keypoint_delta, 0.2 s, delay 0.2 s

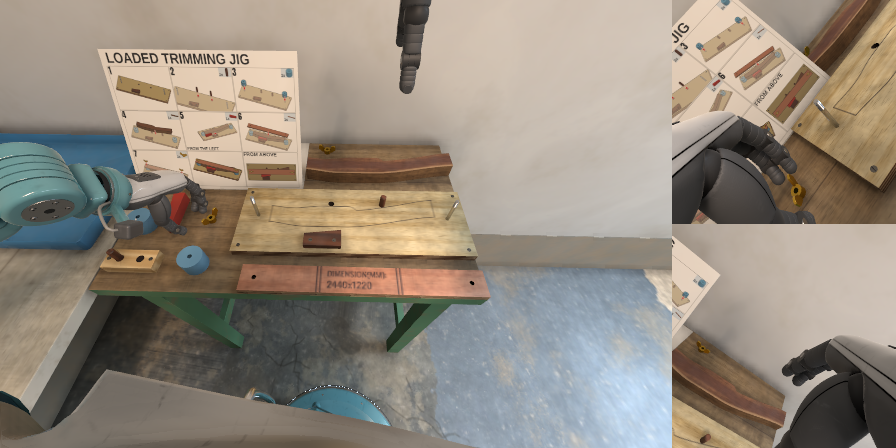R 84 133 333, 0 100 0, 17 0 99, 96, tips 15 -12 123, 24 105 124, 6 106 125. L -279 397 296, 1 100 2, -29 2 -96, 38, tips 15 -21 124, 24 -73 125, 6 -73 125. Base. Camera 488, 0 82 58, 100 0 0

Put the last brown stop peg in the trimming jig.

R500500500t500500500i500500500 L427505482497499494498501503t500500500i500500500m500501500 B500500500
